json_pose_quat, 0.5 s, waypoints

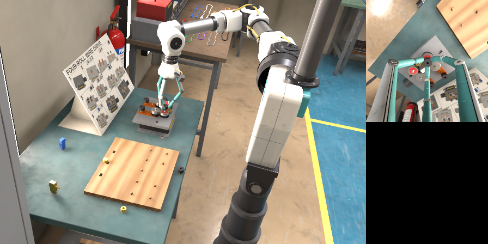R 419 -316 127, 0 0 -100, 92 40 0, 19, tips 0 -16 199, 15 9 199, -13 8 199. Camera 86 879 918, 17 -80 -57, -95 -29 12
{"arm": {"position": [0.419, -0.316, 0.127], "rotation": [0.001, -0.548, -0.836, 0.002], "gripper": 0.019, "thumb": [0.000, -0.016, 0.199], "index": [0.015, 0.009, 0.199], "middle": [-0.013, 0.008, 0.199]}}

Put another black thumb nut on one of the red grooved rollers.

{"arm": {"position": [0.418, -0.314, 0.121], "rotation": [0.000, -0.548, -0.837, 0.002], "gripper": 0.003, "thumb": [0.001, -0.001, 0.194], "index": [-0.007, -0.003, 0.190], "middle": [0.008, -0.002, 0.191]}}
